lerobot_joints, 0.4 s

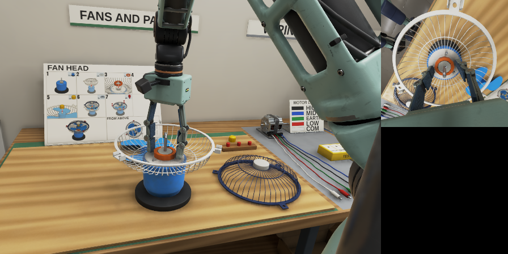R joints -65 36 -51 100 32 60 29, 462 232 149, -1 0 -100, 43 90 0, 66. Torso joints 328. Base. Camera -163 246 447, 93 -11 -36, -9 -99 7
{"j1.pos": -65.3, "j2.pos": 35.7, "j3.pos": -50.6, "j4.pos": 100.3, "j5.pos": 31.7, "j6.pos": 59.6, "j7.pos": 28.5, "grip.pos": 48, "t1.pos": 328.5, "forward.pos": 0.0, "left.pos": 0.0, "turn_left.pos": 0.0}

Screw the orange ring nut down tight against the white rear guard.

{"j1.pos": -57.5, "j2.pos": 31.3, "j3.pos": -38.9, "j4.pos": 100.5, "j5.pos": 23.5, "j6.pos": 56.5, "j7.pos": -14.1, "grip.pos": 48, "t1.pos": 329.0, "forward.pos": 0.0, "left.pos": 0.2, "turn_left.pos": 0.0}
